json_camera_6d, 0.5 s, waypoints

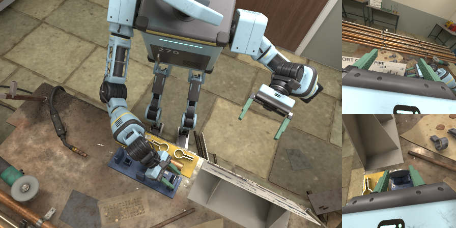R 13 262 1074, 63 65 43, -43 75 -50, 52. L 272 37 824, -54 82 -21, -84 -50 19, 110. Base. Camera 1148, 8 -52 -85
{"right": {"position": [0.013, 0.262, 1.074], "rotation": [0.642, -0.130, -0.756, -0.432, 0.752, -0.497], "gripper": 0.052}, "left": {"position": [0.272, 0.037, 0.824], "rotation": [-0.052, -0.282, -0.958, -0.843, -0.502, 0.194], "gripper": 0.110}, "base": [0.000, 0.000, 0.000]}

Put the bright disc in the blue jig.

{"right": {"position": [0.012, 0.268, 1.084], "rotation": [0.642, -0.130, -0.756, -0.433, 0.752, -0.497], "gripper": 0.042}, "left": {"position": [0.272, 0.037, 0.824], "rotation": [-0.052, -0.282, -0.958, -0.843, -0.502, 0.194], "gripper": 0.110}, "base": [0.000, 0.000, 0.000]}
